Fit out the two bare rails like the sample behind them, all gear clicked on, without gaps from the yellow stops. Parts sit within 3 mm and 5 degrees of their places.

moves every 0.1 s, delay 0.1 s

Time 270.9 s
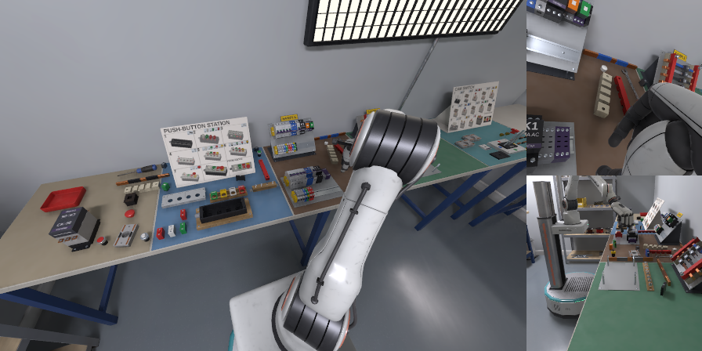C544 R601656424499600501535500594018t521539676i522594678m509562605r485557594l470555585e550543311 E481545

R520500487499519499500t501513497i501488497m500500498r500500497l501500498
R521500487499520499500t499490503i498512503m500500502r500500502l500500502
R521500487499521499500r500500501l500500501
R523499486499523499500
R526499485499525499500
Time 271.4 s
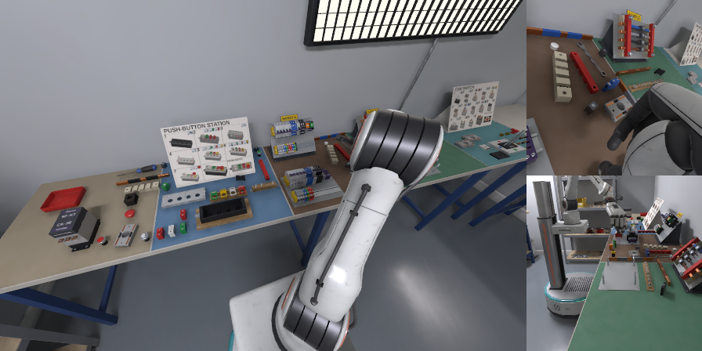C544 R613656417498600501568500573012t521543676i522590677m509562605r486557593l470556584e549542309 E481545

R530499483499528498500
R532500481499531498500
R529499482499529499500
R525499485499525499500
R515500490499516499500
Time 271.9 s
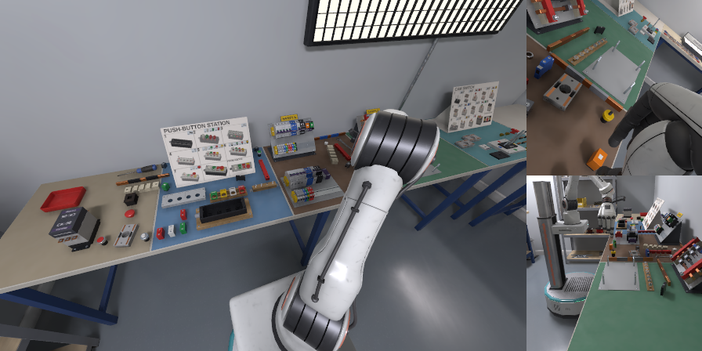C544 R629656408499600501596501529017t521539677i522593678m509562606r486557594l470555585e552545313 E481545

R506500495m499500500
hold
Ri500501500
hold
Ri500501500
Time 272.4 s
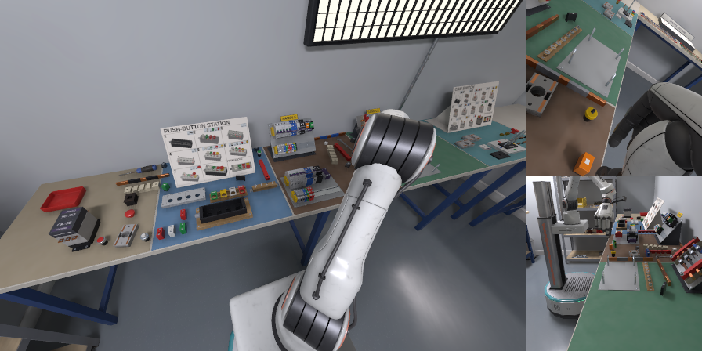C544 R633656406500600501599500515018t521539677i522594678m508562606r486557594l470555585e553546315 E481545

R499503501
R499514505m499500500
R499525507i501500500
R499532505500499500500
R499530503m499500500
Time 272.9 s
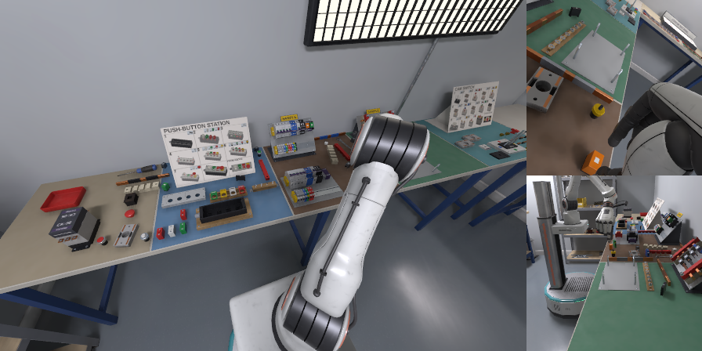C544 R633664408500600500599500515018t521539677i523594678m507562606r486557594l470555585e555549318 E481545

R499525500
R499517499i500501500
R499507499
Ri501501500
Rm499500500
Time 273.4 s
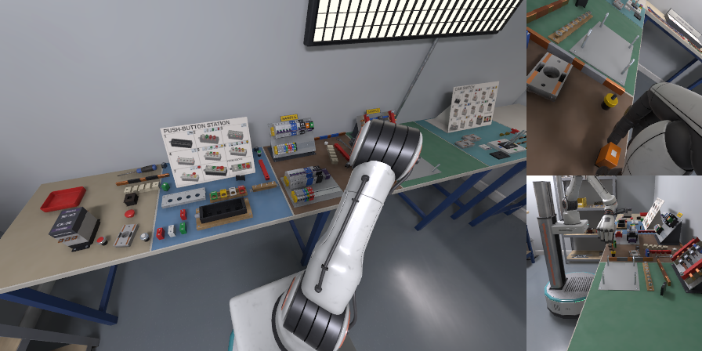C544 R633674409500600500599500516018t521539677i524594678m507562606r486557594l470555585e557553322 E481545

Ri501500500
Rt500505500i499498500
Ri499498500
R500499498t500505500
Rt500504500i500497500m499500500
Rt500504500i501497500
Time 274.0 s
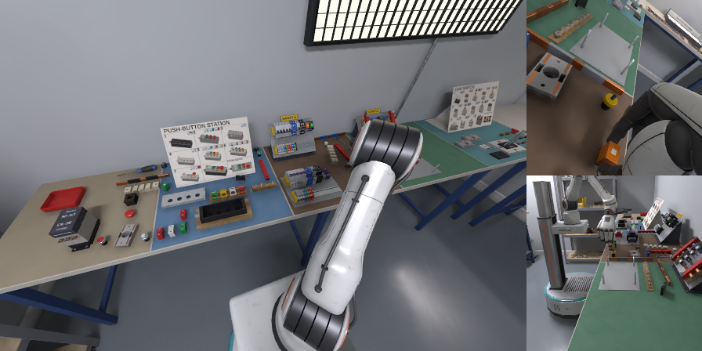C544 R633674408500600500599500516012t521544677i525593678m506562606r486557594l470555585e557553322 E481545

Rt500504500i500497500
Rt501502499i499499499m501500500
Rt501505498i499495498m502500497r500500498l500500498
Rt501509497i499491497m502499495r500500496l501500496
Ri499490497r500500496l501501496
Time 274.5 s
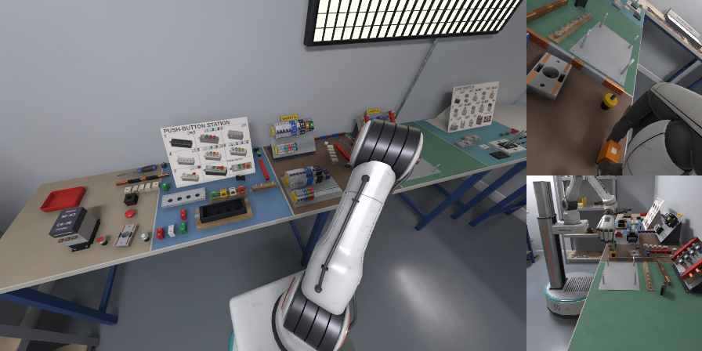C544 R633674408500600500599500516009t522546676i525592678m507562604r486557593l470555584e557553322 E481545

Rm501500495r500500496l501501496
Rm501500496r500500496l501501496
Ri500492498m501500496r500500496
Rm500500496r500501496l500501497
Rm501500496r500501496l500501497
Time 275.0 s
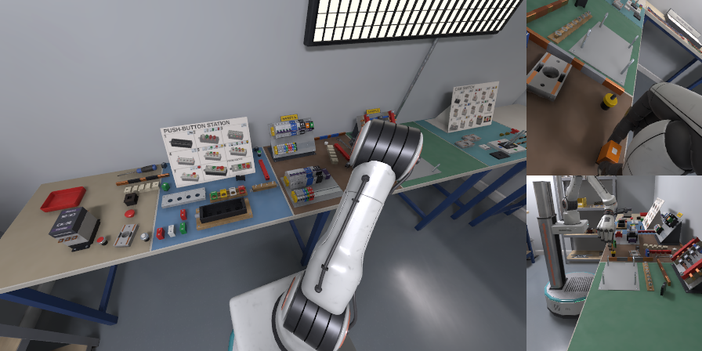C544 R633674408500600500599500516008t521546676i523591677m509561597r486557586l470557577e557553322 E481545

Rt500509498m501500496r499501496l500501497
Rm501500496r499501496l500501497
hold
Ri501491498m500501497r500502498l500501498
R499491499
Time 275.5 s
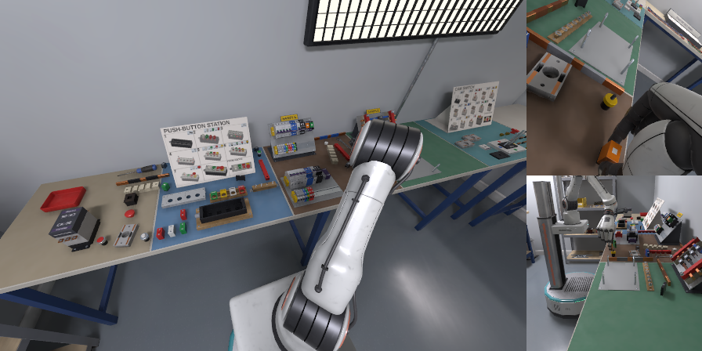C544 R633674408500600500599500516008t521547676i523591677m510562591r486558581l469559573e557553322 E481545

R499474499m500502498r500502499
R497457500500498500500
R493446502500494500500
R485448505500487500500
R475466510499477500500
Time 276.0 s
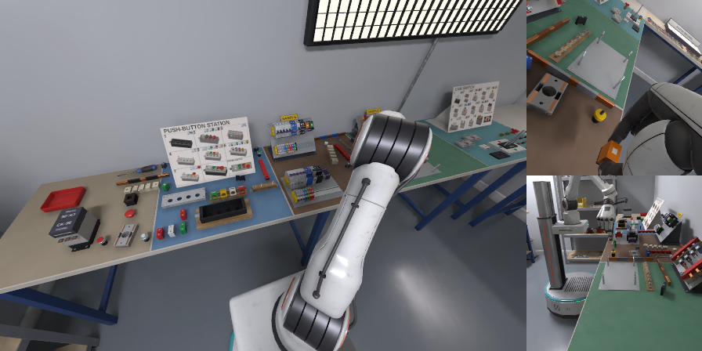C544 R631655409500600501597499523009t521547676i523591678m510564589r486560580l469559572e553548316 E481545

R468485514499470500500
R466495515500468500500t500508498r499501499
R468498513501470501500
R471499511501473501500
R475499511501476501500
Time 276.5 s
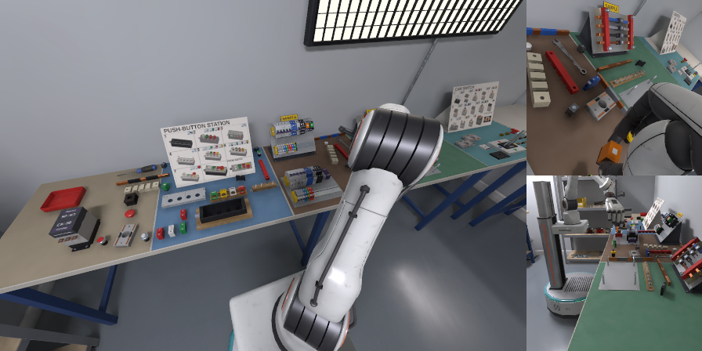C544 R614648417501600499572500570009t520547676i523591678m510564589r485561579l469559572e548541308 E481545

R476500510501477501500
R477500510501478501500
R477499509501479501500
R477499510501478501500
R475500511501476501500
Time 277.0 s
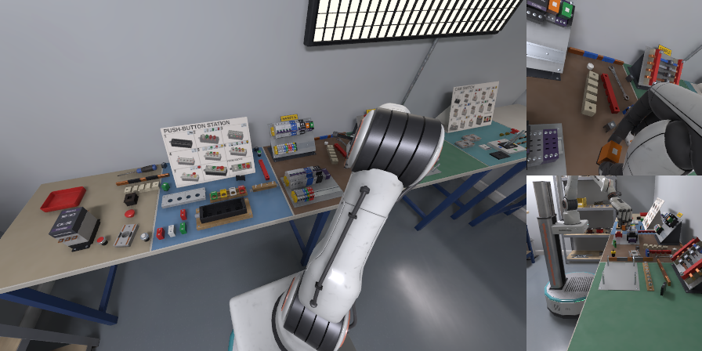C544 R601648423501600499536500593009t520547676i523591678m510564589r485561579l469559572e547541308 E481545

R474500511501476502500
R471500512501473502500t500508498
R467501514501470501500
R472511512500474501500
R481523508500483502500
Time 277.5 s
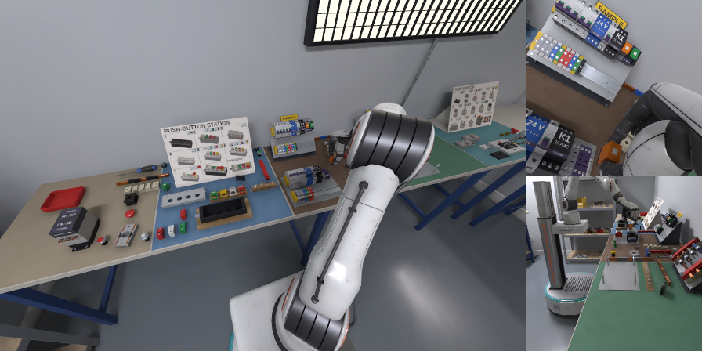C544 R586649430502600500486500599009t519547676i523591678m510564589r485561579l469559572e549544312 E481545

R491521503501492502500
R497509500501497501500
hold
hold
hold
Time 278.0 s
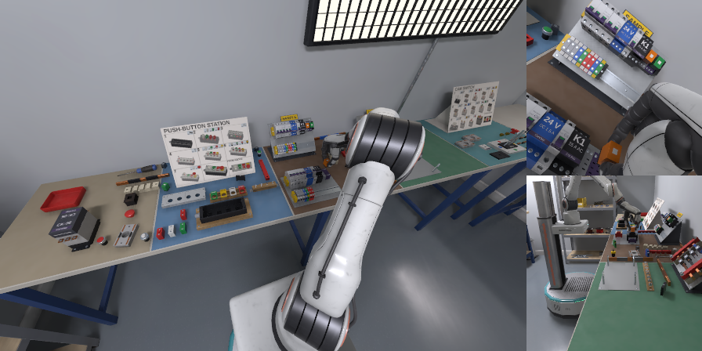C544 R582656432501600500474500597009t519547676i523591678m510564589r485561579l469559572e552548318 E481545

hold
R500500499
hold
hold
hold
R494507497498504503500t500511497i501488497m500500501r500500501l500500501
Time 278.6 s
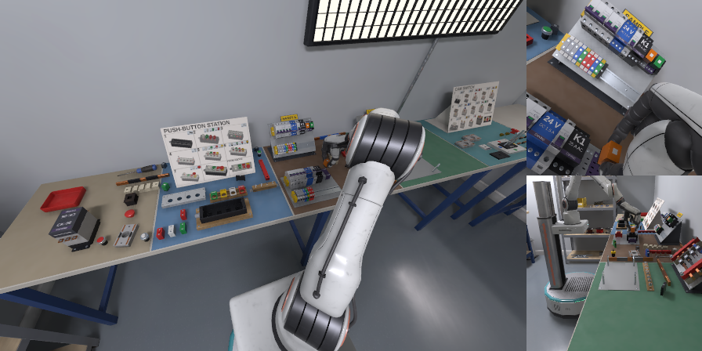C544 R582656432500600500474500597009t519547676i523591678m510564589r485561579l469559572e552548318 E481545

R489516495497507505500t501519494i503481494
R490521495498506503500t501522493i503477493
R495519497499504502500t502523492i503477492r500501499l501500500
R498511498
Rt504523492
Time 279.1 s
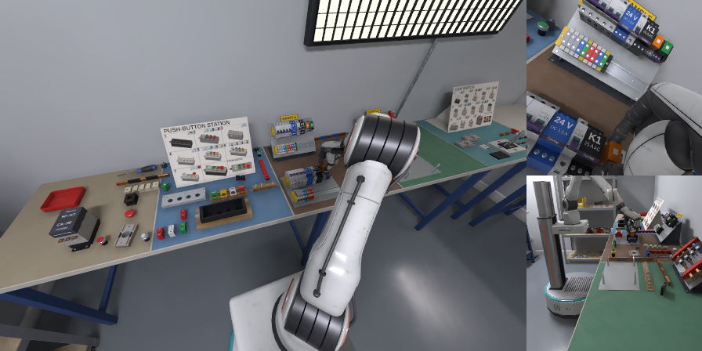C544 R578665430494600497483502599008t517547676i522590677m510564589r486561580l469559573e552549320 E481545

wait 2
R499499499
hold
R499499499500501499500
R499499498500502500500
R498500498500503500500
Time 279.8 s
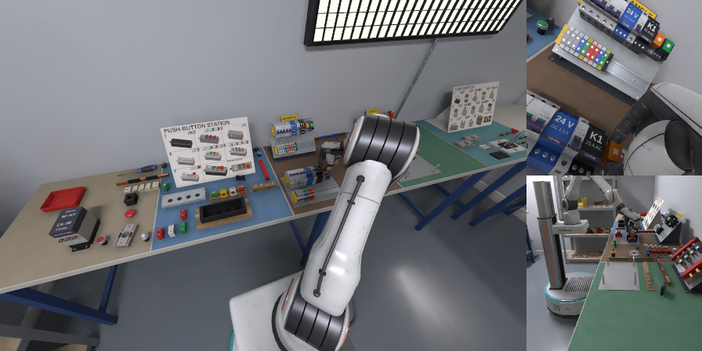C544 R578665430495600497484502599008t517548676i522590677m510564589r486561580l469559572e552549320 E481545

R499501499
R499502499
R499504499
R499505499
R499506498
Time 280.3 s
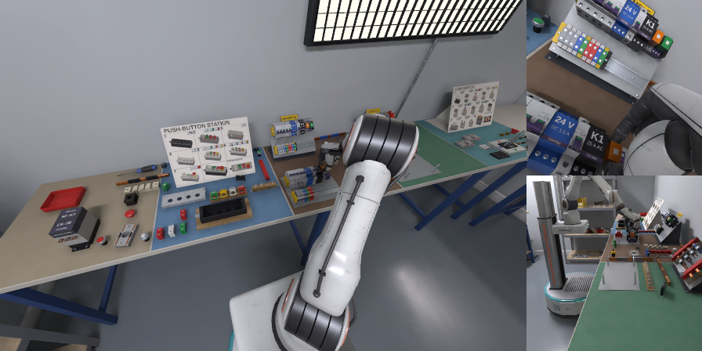C544 R578666430495600497486502599008t517548676i522590677m510564589r486561580l469559572e551549320 E481545

R499506498t505523493m499500499
hold
hold
R499507498t505529490i504473490m500500501
R499509498t508543481i508459481
R499511498t508547478i508455479
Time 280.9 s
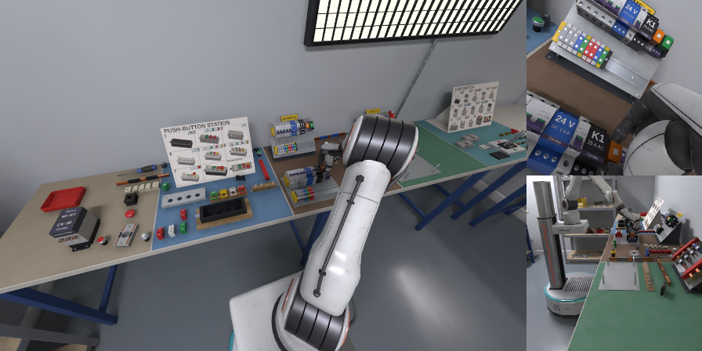C544 R578667431495600498486502599008t517547676i522590677m509564589r486561580l469559572e552549320 E481545

R499513498t509547478
R499515498t510547478
R499516498
R498517498
hold
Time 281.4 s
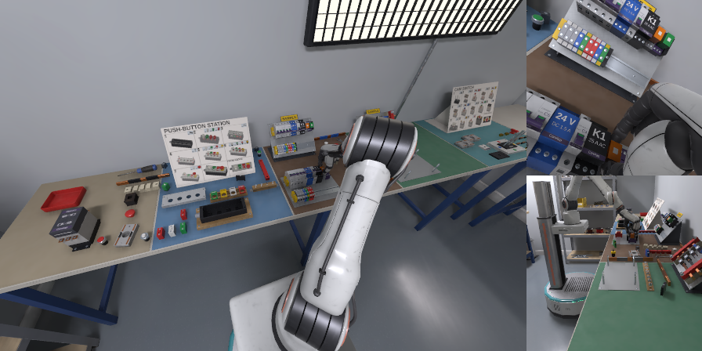C544 R579668431495600498487501599007t519548675i523589677m509564590r486561580l469559572e552550321 E481545

R498515499
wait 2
R498508499
R498502499
R498499499
R498497499
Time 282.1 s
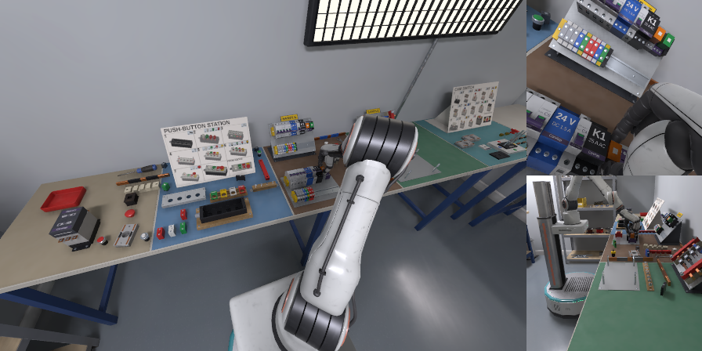C544 R578668430495600498487502599007t518548675i523590677m509564590r486561580l469559572e552550321 E481545

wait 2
Rt504525492i503476492
R498499499t500501500i500499500
Rt500499500i500501500
Rt500499500i500502500
R499499500t501499500
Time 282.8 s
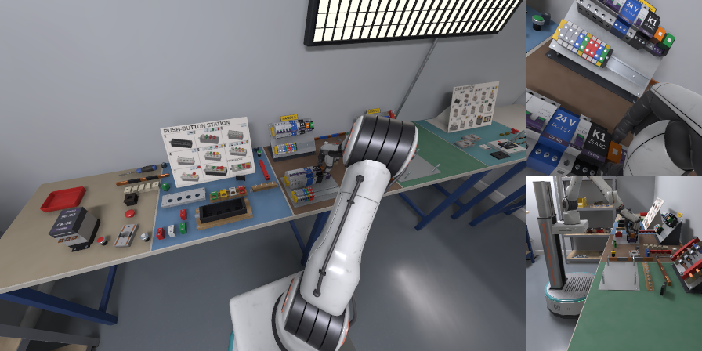C544 R578668430495600497486502599010t518546676i523591678m509564590r486561580l469559572e552550320 E481545

R499498501t501498500i500502500
R499493501t501498499i500503500
R498486500t501498499i500501500
R494473499i500498500
R486464498i500496500
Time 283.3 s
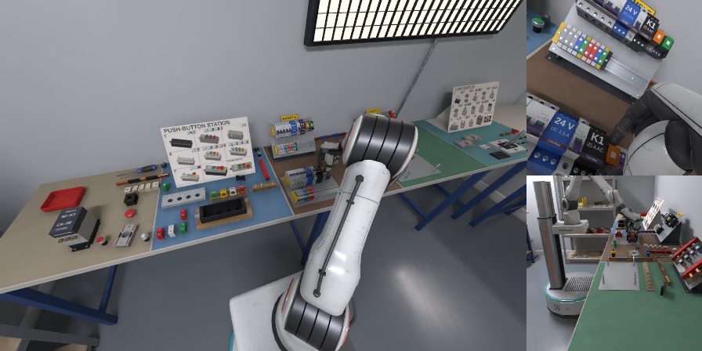C544 R578665431495600497486502599016t518542676i523594678m509564590r486561580l469559572e551549320 E481545

R469469495500501500500m500500501r500500501l500500501
R452480492500503500500t501497501i499501500m500499507r500500504l500500504
R441491492500503499500t502496501m500499508r500499506l501497507
R440498492500502499500t502497501i498503500m500496507r500498506l501498504
R439501491500503500500m500499507l501497507
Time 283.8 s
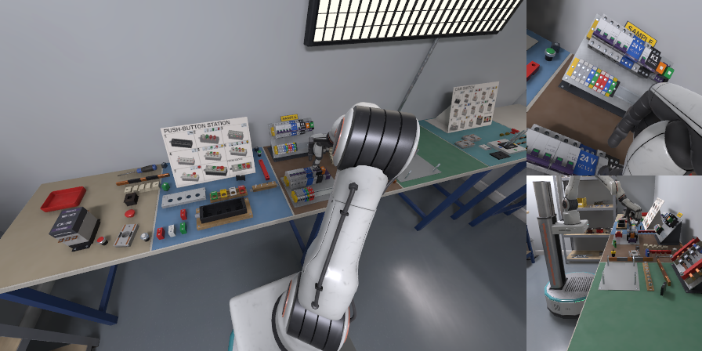C544 R559652429495600498490502599017t519540676i523593678m509563595r486561584l469558576e541541310 E481545

R439501491500503500500m500500507r500496506
R440500492500502500500t501500500r500497505l501499505
R440500492500503500500r500498504
R442500492500503500500m500501502r500500503
R443501492500503501500r500501502
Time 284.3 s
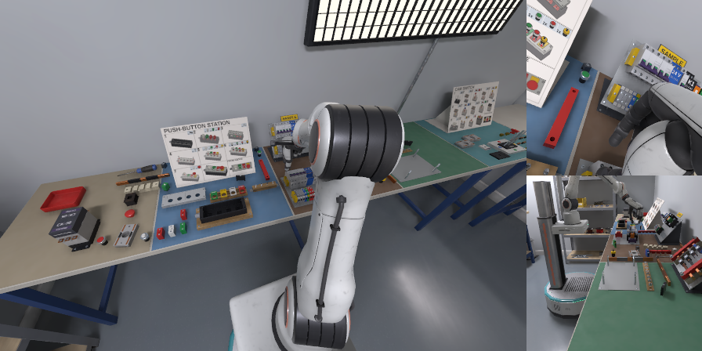C544 R525653425497600498495501600018t521538676i521595678m509561604r486556592l469555584e529536303 E481545

R442501492500503501500
R442500492500503500500l500500501
R442500492500503500500
R441500492500503501500
R441501491500503501500
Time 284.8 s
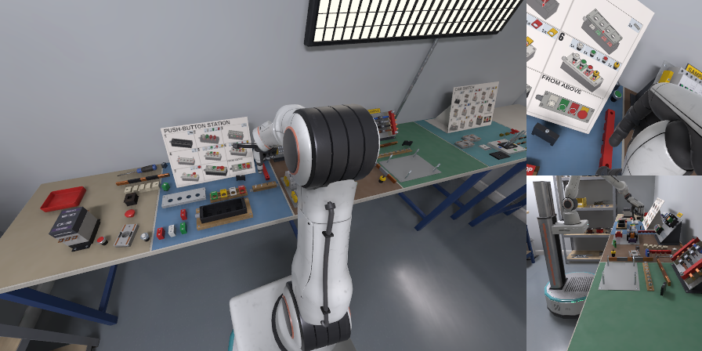C544 R493654421498600499501501600019t521538676i521595678m509562605r486557594l469556585e520536302 E481545

R440501491500503500500
R440501492500503500500l501500500
R440500492501503500500
R442501492500503500500
R440501491500502501500
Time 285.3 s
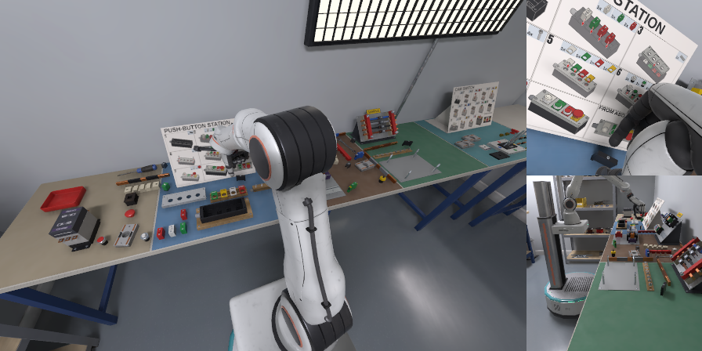C544 R461654417499600500507500600019t521538676i521595678m509562605r486557594l470556585e509539305 E481545

R442500492500502501500
R442500492500503500500
R440500492500503500500
R441501492500502500500
R442500492501502500500
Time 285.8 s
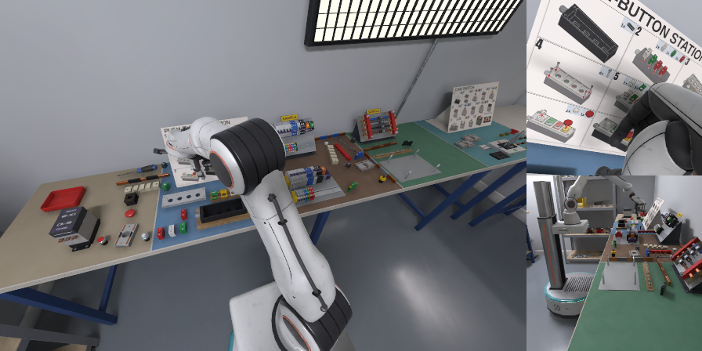C544 R427655413499600500513501599019t521538676i521595678m509562605r486557594l470556585e492547310 E481545

R441500491501503501500
R441500492500503501500
R442500493500502500500
R448500493500502500500
R457500494
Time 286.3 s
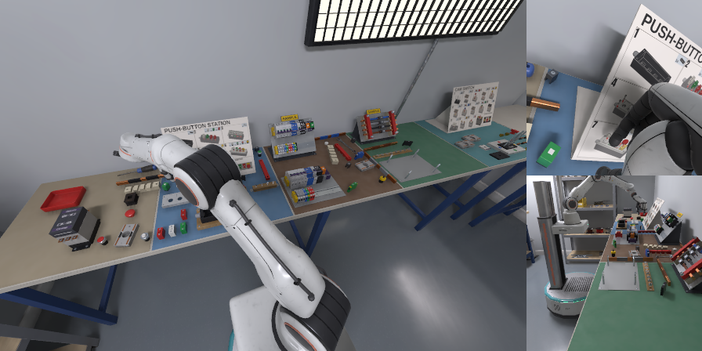C544 R394656409501600500518500598019t521538676i521595678m509562605r486557594l470556585e472565314 E481545

R473499496501501501500
R492499499
hold
hold
hold
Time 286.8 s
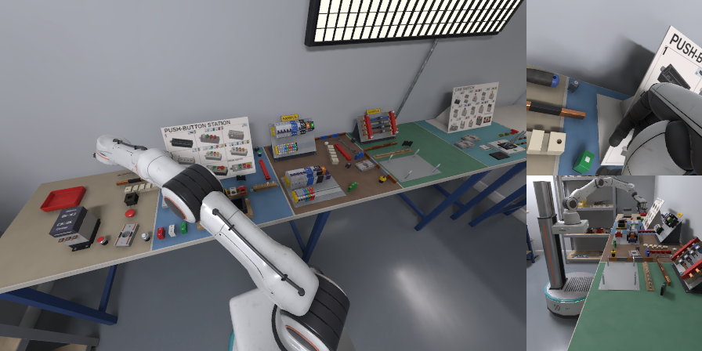C544 R382656407501600501520499598019t521538676i521595678m509562605r486557594l470556585e464576315 E481545

hold
hold
R502497500
hold
R502498500
hold
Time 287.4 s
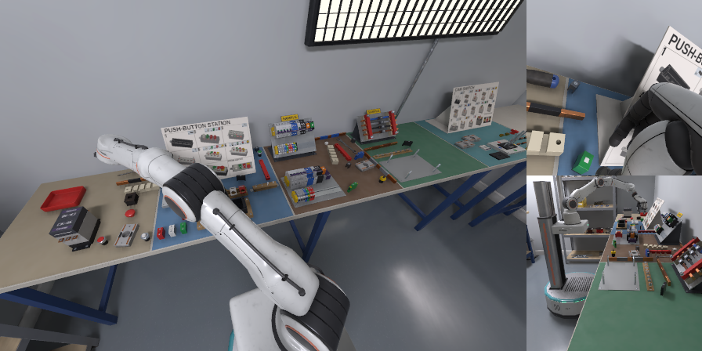C544 R382656407500600501520499598019t521538676i521595678m509562605r486557594l470556585e464575315 E481545

hold
R497510501500498500500
R493522503500497500500
R494531503
R496531501500499501500
R499526500
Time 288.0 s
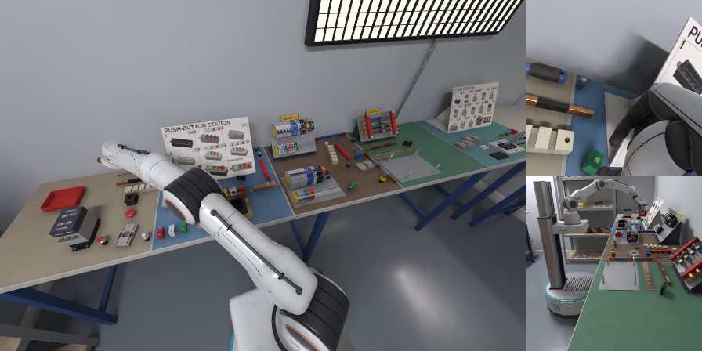C544 R380664409501600500518500598019t521538676i521595678m509562605r486557594l470556585e462581316 E481545

R501519500
R502509500
R502503499
hold
hold
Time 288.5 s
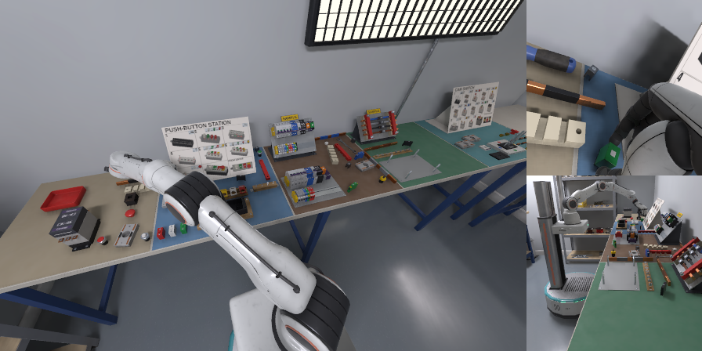C544 R379674409500600500517500599019t521538676i521595678m509562605r486557594l470556585e461584317 E481545

Rt500504500i500496500
hold
Rt500504500i500496500
Rt500504500i500496500
Ri500496500
Rt500499500i500495500
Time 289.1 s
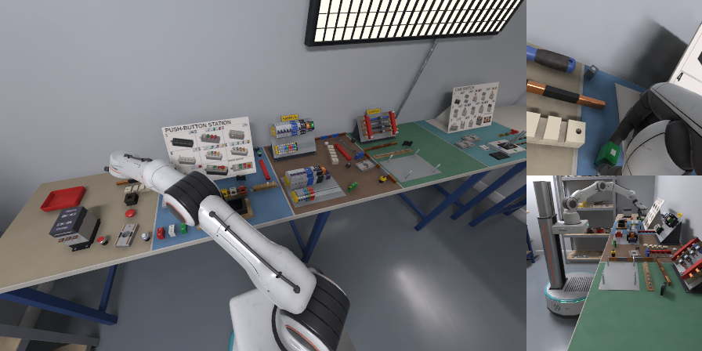C544 R379674409500600500517500599012t521543676i522591678m509562605r486557594l470556585e461583317 E481545

Rt500502499i500497499l500500499
Rt501507498i501494498m500500496r500501497l500500497
Rt501512497i501492497r500500496l501500496
Rm500500495r500500496l501501496
Ri501492498m500500495r500500496l501501496
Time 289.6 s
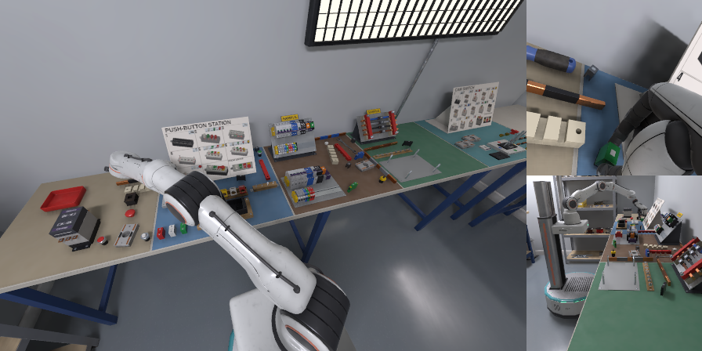C544 R379674409500600500517500599011t522543676i522588678m509562602r486558591l470556582e461584317 E481545

Rr500500496l501501496
Rm500500496r500501496
Rm500500496r500501496l500501497
Rm500500496r499501496l500501497
R501488499m500500496r499501496l500501497
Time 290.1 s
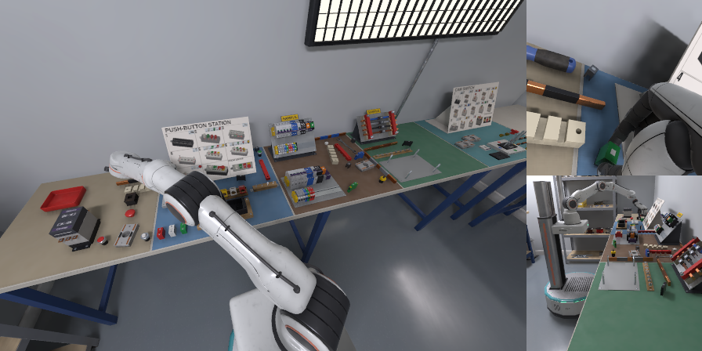C544 R379674409500600500517500599010t522544676i522589678m510563596r486558585l470557577e461584317 E481545

R501469499m500500496r499501496l500501497
R506452500500499500500m499500496
R515445501m499501497r500502498l500501498
R530456503500499500500
R544471504500497500500
